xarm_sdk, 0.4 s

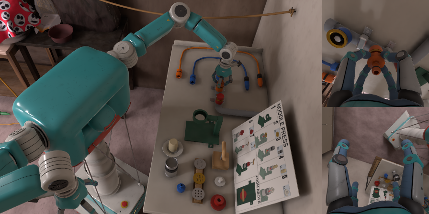R 327 -329 376, 0 0 -100, 0 100 0, 126, tips 0 -73 123, 72 0 123, 0 72 123, -72 0 123. L 412 597 95, 1 0 -100, 99 13 1, 32, tips 0 24 122, 22 0 122, 0 -22 122, -24 0 122. Base. Camera 659 -439 1147, -32 54 -78, 85 52 1
right.set_servo_cartesian([327.3, -329.5, 375.5, -180.0, -0.1, 180.0])
right.set_gripper_position(850)
right.move_thumb(0.0, -72.6, 123.2)
right.move_index(72.4, 0.0, 123.3)
right.move_middle(0.0, 72.4, 123.3)
right.move_ring(-72.4, 0.0, 123.3)
left.set_servo_cartesian([412.1, 597.5, 94.7, 179.7, 0.2, 97.3])
left.set_gripper_position(217)
left.move_thumb(0.0, 23.7, 122.0)
left.move_index(21.9, 0.0, 122.2)
left.move_middle(0.0, -21.9, 122.3)
left.move_ring(-23.7, 0.0, 122.2)
base.move(0.0, 0.0, 0.0)

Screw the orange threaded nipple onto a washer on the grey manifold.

right.set_servo_cartesian([327.4, -329.1, 375.7, -179.9, -0.2, 180.0])
right.move_middle(0.0, 72.3, 123.3)
left.set_servo_cartesian([413.5, 599.3, 93.4, 179.2, -0.3, 42.5])
left.set_gripper_position(116)
left.move_thumb(0.0, 10.5, 116.1)
left.move_index(3.8, 3.0, 114.1)
left.move_middle(-3.0, -3.8, 114.3)
left.move_ring(-2.8, 3.0, 112.2)
